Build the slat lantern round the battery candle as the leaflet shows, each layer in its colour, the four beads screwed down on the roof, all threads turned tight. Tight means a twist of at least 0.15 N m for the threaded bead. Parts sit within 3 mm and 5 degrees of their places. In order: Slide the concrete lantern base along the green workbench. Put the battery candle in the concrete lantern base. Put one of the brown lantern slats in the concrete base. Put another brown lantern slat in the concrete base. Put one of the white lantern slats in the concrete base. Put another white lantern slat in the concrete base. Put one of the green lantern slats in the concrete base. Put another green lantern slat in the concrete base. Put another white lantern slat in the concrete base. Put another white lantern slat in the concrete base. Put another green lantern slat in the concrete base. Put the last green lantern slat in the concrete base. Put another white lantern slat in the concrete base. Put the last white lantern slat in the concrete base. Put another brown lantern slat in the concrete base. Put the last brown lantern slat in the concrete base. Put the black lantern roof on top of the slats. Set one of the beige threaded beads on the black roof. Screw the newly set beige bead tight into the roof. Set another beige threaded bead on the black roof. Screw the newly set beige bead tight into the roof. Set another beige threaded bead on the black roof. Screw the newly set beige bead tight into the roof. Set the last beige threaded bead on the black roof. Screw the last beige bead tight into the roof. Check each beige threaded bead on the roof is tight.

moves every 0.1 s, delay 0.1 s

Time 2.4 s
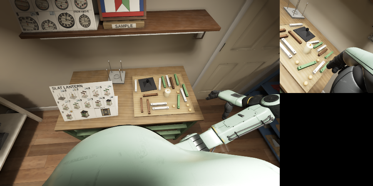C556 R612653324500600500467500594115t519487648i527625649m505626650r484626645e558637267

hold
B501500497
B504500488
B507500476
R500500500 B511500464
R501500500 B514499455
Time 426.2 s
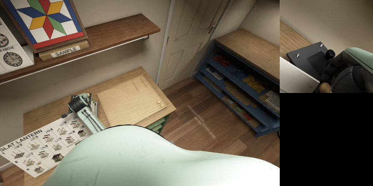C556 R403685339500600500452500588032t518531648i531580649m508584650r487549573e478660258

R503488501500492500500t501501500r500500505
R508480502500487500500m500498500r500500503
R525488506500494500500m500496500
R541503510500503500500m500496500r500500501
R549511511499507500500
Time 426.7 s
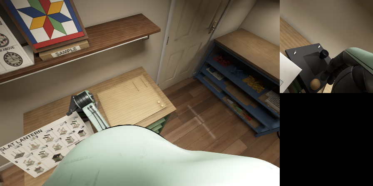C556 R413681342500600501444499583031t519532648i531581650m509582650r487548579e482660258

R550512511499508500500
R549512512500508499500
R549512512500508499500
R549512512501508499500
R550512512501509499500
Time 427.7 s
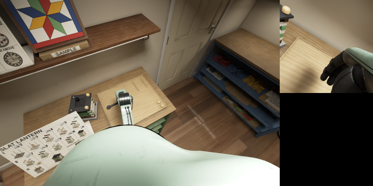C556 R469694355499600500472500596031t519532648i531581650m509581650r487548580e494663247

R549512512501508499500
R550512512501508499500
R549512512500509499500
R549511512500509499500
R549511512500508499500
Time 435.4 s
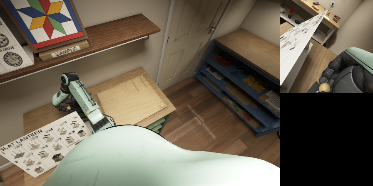C556 R376679336500600500407500462016t519537648i531570650m508573650r487552567e456642288

R500505498
R500504500
hold
hold
hold
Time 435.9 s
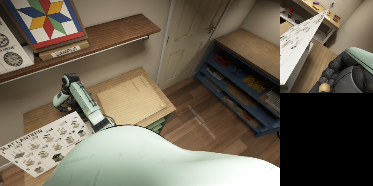C556 R376681335500600500407500462016t519537648i531570650m508573650r487552567e456643287

R500501500499499500500
R500503500
R500504500
R500503500
R501503500500500499500
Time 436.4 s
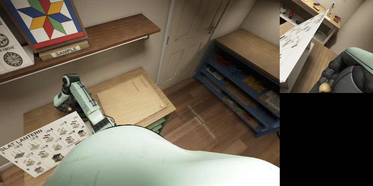C556 R376682335500600500408500461015t519537648i531570650m508573650r487552567e456643287

hold
hold
hold
R501503500500501500500t501508498i499495498m500495497
R501506501500504501500t502512498i499493498m500493497
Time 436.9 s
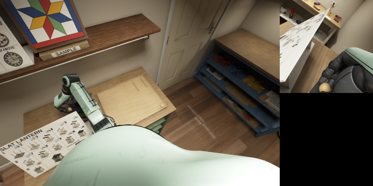C556 R376683335500600500408500462015t519537648i531570650m508573650r487552567e456643287

R501505501500517500500t502512497
R501502501501531500500i499493498
R501501500501536500500
R501501500500537500500t500511497
R501501500500536500500
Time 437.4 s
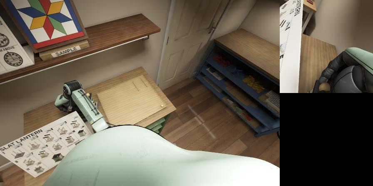C556 R376684335500600499400500507014t520538648i531571651m508573650r487552567e462649279

R501501500501534500500
R501501500501534500500
R501500500501533499500
R501500500500532499500
R501501501500533500500
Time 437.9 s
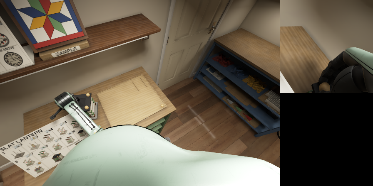C556 R376684335500600499429500571014t520538648i532571651m508573650r487552567e464654266

R502500500501533500500
R501500500501533499500
R501500501500534499500
R501500500500536499500
R501500500500537499500
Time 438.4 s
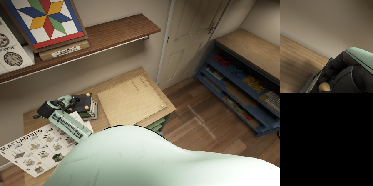C556 R376684335499600500488500599014t520538648i532571651m508572650r487552567e456652264

R501500501500537499500
R501500501500538499500
R501500500499539499500
R501500500499538499500
R501500500500535499500
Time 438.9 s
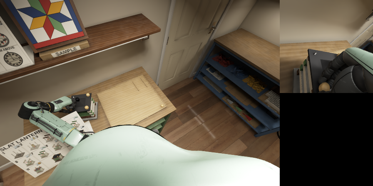C556 R376684335500600500553500585014t520538648i531570650m508572650r487552567e442643268

R501499500500521500500
hold
R501499500499501500500
hold
hold
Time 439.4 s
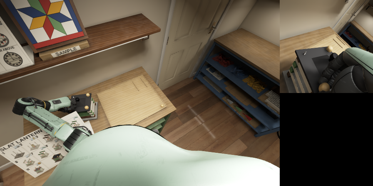C556 R376684335500600500573500568014t520537649i531570650m508572650r487552567e433635272

R501500500500498500500t500509497i498495498m500496498
Rt500503499i499498499m500499499
R501500499500496500500t501500500i500501500m500501500
R501500499500490500500t500499500
R500500499500477501500i500501500m500501500
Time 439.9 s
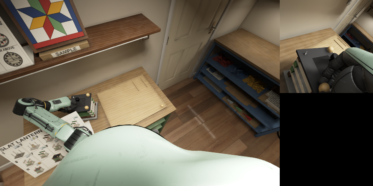C556 R376684335501600500570500572017t520536649i531571650m508573649r487552567e433635272

R500500500500466501500i500501500m500502500
R501499500500460501500t499497500i500503500m500504500
R500499500500459501500t500496500i500504500m500505500
R500499500501460501500m500503500
R500499500501460501500t500499500
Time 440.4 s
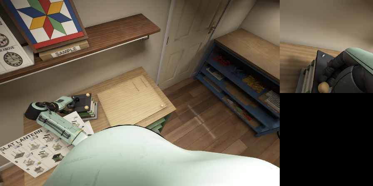C556 R376684335501600499511501599025t520532649i531575650m508578650r487552567e448648266

R500500500500461501500t500502500i500503500r500498505
R500499500500463501500r500499506
R500498500501464501500r500499506
R500499500501465502500i499500499r500499507
R500499501500466502500
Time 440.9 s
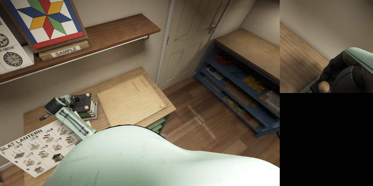C556 R377684335501600500443501582026t520533649i531579650m508578650r487550574e462654264

R500499501500466501500r500499504
R499498501500466501500
R499498501500466501500
R500498501500465501500r500500501
R500499501499464501500
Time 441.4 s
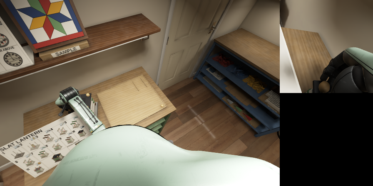C556 R377684335501600500405501531026t520534649i530578650m508578650r487548579e464653271

R499498501499462501500
R499498501500461501500
R499498502500461501500
R499498501499460501500
R499498501499461501500
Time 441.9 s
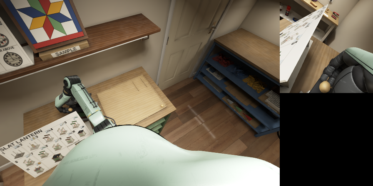C556 R377684336501600500409501459026t520534649i530578650m508578650r487548580e457644286

R499498501500464501500
R499498501500466500500
R499498501500469500500
R499499500500473500500
R499499500500477500500
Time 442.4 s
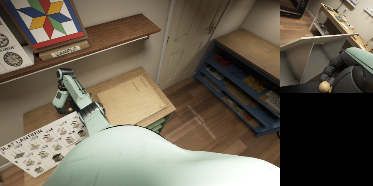C556 R377684336500600500458500409025t520534649i530578650m508578650r487548580e442622301

R499499500500480500500t499500500
R500499500500488500500
R500499500500496499500
hold
hold
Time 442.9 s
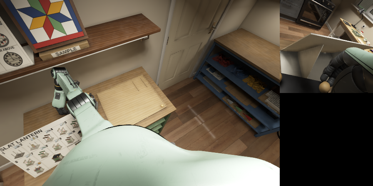C556 R376684336500600500477500403025t519534649i530578650m508578650r487548580e436613305

R501501499500501500500t500501500m500499500
R500501499500502500500t500505500i500496500m500496500
R500501498500504500500m500496500
R500499499500507500500t500504500i500496500m500496500
R500500499500514500500t500499500i500496500m500495500
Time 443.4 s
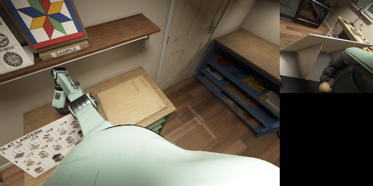C556 R376684335500600500470500405019t519536649i530574650m508574650r487548580e438617303

R500500499500522500500i500496500m500501500
R501500499500526501500t501504499i500501500m500499499
R501500500500530501500t501510498i500501500m500497499r500500498
R501500500500533500500t501514497i499497499m500494498r500500496
R501501499500536500500t502514496i499495498m500493497
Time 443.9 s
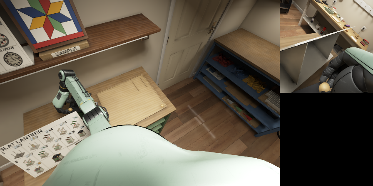C556 R376684335500600500426500432016t519538649i531573650m508574650r487549578e450635294

R500501499500539500500i499494498r500500496
R500500498500540500500m499493498r500500497
R501500498501540501500t502512497r500500497
R501500499501539500500r500501497
R500500499500537500500
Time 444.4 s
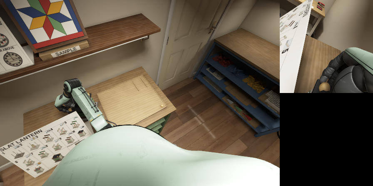C556 R377684335500600500400500502015t519539648i530573649m508573650r487549572e462650278

R500500499500536500500m500493497r500501497
R500500499501535500500
R500500499501534500500r500501497
R500500499501534499500
R500500499501533499500
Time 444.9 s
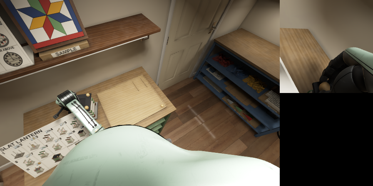C556 R376684335499600499419500559015t519540648i531573649m508573650r487550568e465654268

R500500499501533499500r500501499
R500500499500534499500
R500500499500535499500
R500500499501536499500
R500500499501537499500
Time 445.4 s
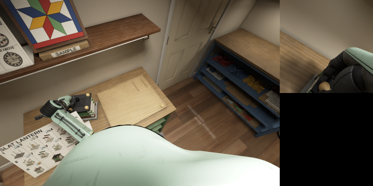C556 R376684335499600500479500598014t519540648i531573650m508573650r487552567e458653263

R500500499500539499500
R500500499500540499500
R500500500500540499500
R500500500499540499500
R500500500499539499500
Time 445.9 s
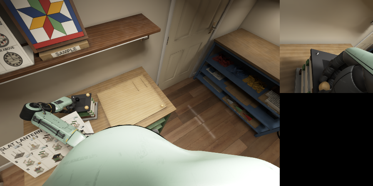C556 R376684335499600500553500585014t520540648i531573650m508573650r487552567e440642268

R500499499500528498500
R501499499500512499500
hold
hold
R501500500499499500500t500508498i499495499m500495498
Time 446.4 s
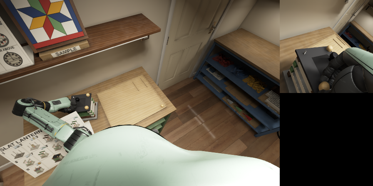C556 R376684335500600501573500568014t521540648i531573650m508572650r487552567e433635271

R501500501499498500500t499502500i500499500m500499500
R501500501500495500500t499500500i500501500m500501500
R501500502500491500500t500500499
R501500501500479500500t500500499i500501500m500502500
R500500501500466500500t500500499i500501500m500502500
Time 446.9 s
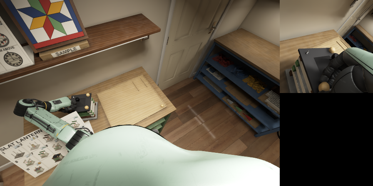C556 R376684335500600500559500580019t521537649i531575650m508574650r487552567e437639270

R501500500500461500500t499498500i500503500m500504500
R502499500500460501500i500502500
R501499500501460501500m500502500
R500500500501461501500t500499500r500499504
R500500501500462501500i500501500r500499506
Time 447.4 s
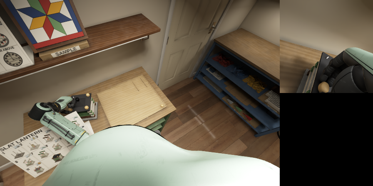C556 R376684335501600500487500599023t520535649i531577650m508578650r487551568e455652264

R500500501500464501500r500499506
R500500500500465501500r500499506
R501500500500466501500r500499506
R500499501500466501500r500499505
R500499501499466501500m501500500
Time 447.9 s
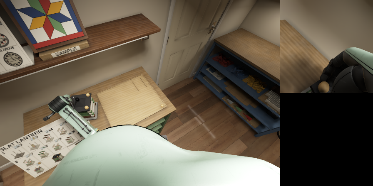C556 R377684335501600501428500569024t520534648i531578650m508578650r487549579e464654266

R500500501499467501500r500499501
R500500501499466501500
R500499500499465501500
R500499501499464501500
R499499501500463500500
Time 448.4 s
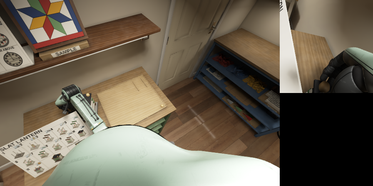C556 R377684335500600500400500510024t520534648i531578650m509578650r487548580e463651276

R499499501500462500500
R500499501499461500500
R500499501498461500500
R499499501499461500500
R499499501499464500500
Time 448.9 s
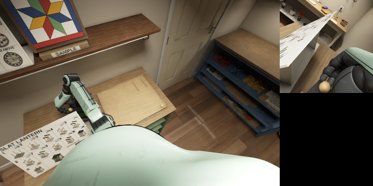C556 R376685336500600501421500439024t520534648i531578650m509578650r487548580e452637292

R500499500499466500500
R500498500500469500500
R499498500500474499500
R499499500500478499500
R500499500500480500500
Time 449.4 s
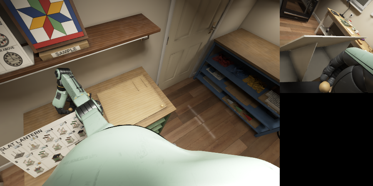C556 R376684336500600500465500406024t520534648i531578650m509578650r487548580e439619303

R500499500500487500500
hold
hold
hold
Rt500501500i500499500m500498500
R500500499500501500500t500504500i500495500m500495500
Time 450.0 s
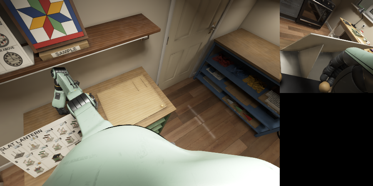C556 R376684336500600500476500403024t520535648i531578650m509578650r487548580e436614305

R500500498500504500500m500495500
R501500498500507500500t499504500i500495500m500495500
R501501499500515500500t500502499i499499499m500499499
R501501499500522500500t501507498i499498499m499498498r500500498
R501500499500526500500t502512497i499496499m499495498r500500496
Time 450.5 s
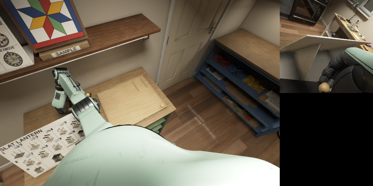C556 R376684335500600500459500409018t519536649i531573650m509574650r487548579e442624300

R501500500500530500500t503513497m499495498
R501500499500533501500t503513497i499495499m500494498r500500496
R501500499500536501500i499494498m500493498r500500497
R500500499500539500500r500500497
R500501499500540500500r500501497
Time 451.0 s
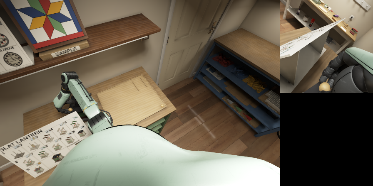C556 R377684335500600500413500450016t519538648i531573650m508573650r487548573e456642288

R501501499500540501500
R501500499500539501500r500501497
R501500499500538500500
R500501499500537500500r500501498
R500500498501535500500
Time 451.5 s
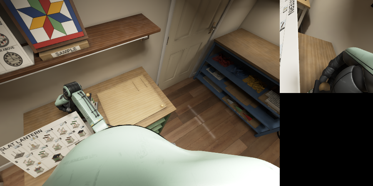C556 R377684335500600499403500523015t520539648i531573650m508573650r487550569e464652272

R500500498501534500500r500502498
R500501499501533499500
R500500499500533499500
R500500499500534500500
R500500499501534500500
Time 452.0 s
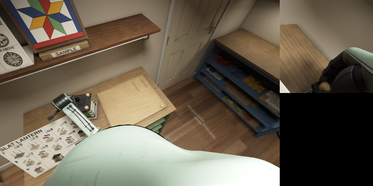C556 R376684335500600499437500577015t521539648i531574650m508573650r487552567e463655264

R500500499501535499500t500511497i499493498m500493497
R500500499500536499500
R500500499500537499500
R500500499500539499500
R500500499500540499500
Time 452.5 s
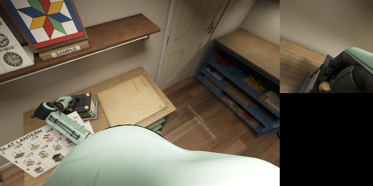C556 R376684335499600500501500600015t521539648i531573650m508573650r487552567e452650264

R500500499500540499500
R500500499499540499500
R500500500499540499500
R501500499500529498500
R501499499500512498500
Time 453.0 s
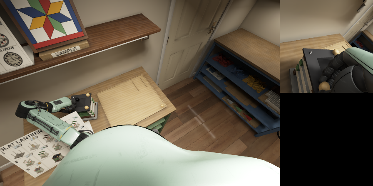C556 R376684335499600501569500572015t521539649i531573650m508573650r487552567e434636271

hold
hold
R501500500499499500500t499508498i499495499m500496499
R501500501499498500500t499502500i500499500m500499500
R501500501500495500500t500499500i500501500m500501500
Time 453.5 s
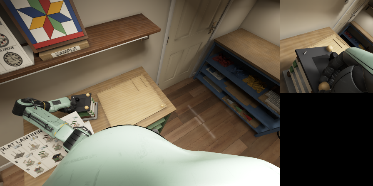C556 R376684335500600500573500568016t521538649i531573650m508573650r487552567e433635272

R501500501500491500500
R500500501500478500500i500501500m500501500
R500500501500466501500t500500499i500501500m500502500
R501500500500461501500t500497500i500504500m500504500
R501500500500460500500
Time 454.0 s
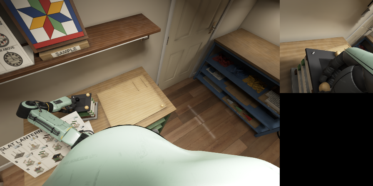C556 R376684335500600499540501592020t521536649i532575650m508575650r487552567e445645267

R501500500501460500500i500502500
R501500500501461501500r500499501
R501500501500463501500t499500500r500498506
R500499501500464501500i499500500r500497508
R500499500500465501500r500498508
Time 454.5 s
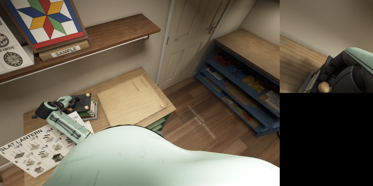C556 R376684335501600500467500594025t521534649i531578650m508578650r487550571e460654264

R500500500499466501500t499500500r500499506
R500500501499466501500r500500504
R500500501500466501500
R500500501500467501500r500500501
R500500500499467501500r500500501
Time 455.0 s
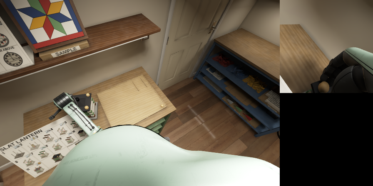C556 R377684335501600501419500559025t520534649i531578650m508578650r487548579e465654267

R500500500499465501500
R500499501499464500500
R500499502499463500500
R500500502499462500500
R500500501499461500500
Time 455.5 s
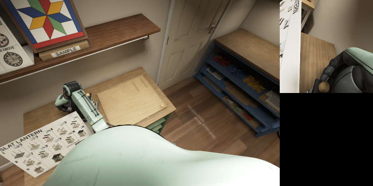C556 R377684336500600501400500495025t520534649i531578650m508578650r487548580e461649279

R499499500499460500500
R499498501499461500500
R499498501499464500500
R500499500499466500500
R500499500499469499500
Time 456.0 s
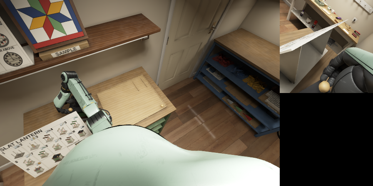C556 R376685336500600501434500425025t520534649i531578650m508578650r487549580e447630298

R500498500500474499500
R499499500500477500500
R499500500500480500500
R500499500500488499500
R500499500500496499500
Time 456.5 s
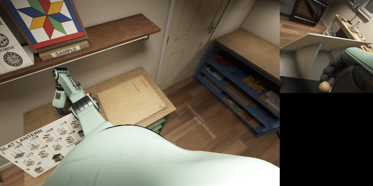C556 R376685336500600500474500403025t520534649i531578650m508578650r487548580e436614304

R500499500500499500500
hold
Rt500502500i500498500m500498500
R500500499500501500500t500505500i500495500m500494500
R500500499500502500500t500505500i500495500
